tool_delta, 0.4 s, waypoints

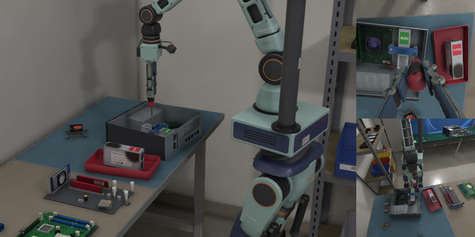R -96 687 1924, -1 100 -1, -17 -1 -98, 29. Base. Camera 945, 0 38 92, 100 0 0

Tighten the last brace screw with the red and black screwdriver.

R500498504501500608491 B500500500
